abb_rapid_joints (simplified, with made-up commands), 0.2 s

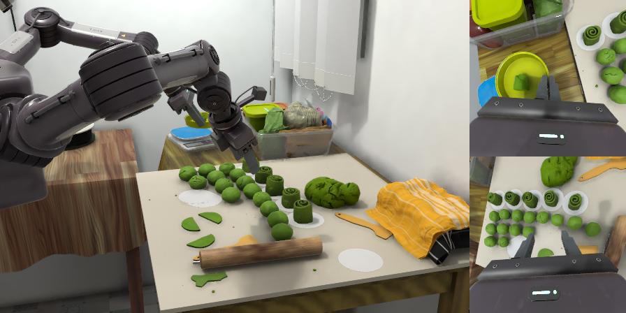R joints -24 118 35 119 -56 9 149, 522 -275 148, 49 15 -86, -5 -98 -20, 55. L joints 122 35 -126 87 -45 8 106, 674 162 113, 51 -19 -84, -61 -77 -19, 3. Torso joints 577. Camera -128 -1150 556, 54 77 -34, 81 -58 -1
T_ROB_R: MoveAbsJ [-24.5,117.9,34.6,119.1,-55.8,8.7,149.0], v10, fine, tool0;
T_ROB_R: g_MoveTo 55.1;
T_ROB_L: MoveAbsJ [121.6,34.5,-125.8,87.2,-45.2,8.3,105.7], v10, fine, tool0;
T_ROB_L: g_MoveTo 2.6;
Set_torso [577.2];

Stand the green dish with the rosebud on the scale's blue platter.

T_ROB_R: MoveAbsJ [-24.6,117.9,34.5,119.1,-55.7,8.6,149.0], v10, fine, tool0;
T_ROB_L: MoveAbsJ [120.1,36.8,-124.8,83.7,-48.8,5.6,107.2], v300, fine, tool0;
T_ROB_L: g_MoveTo 0.0;
Set_torso [578.2];
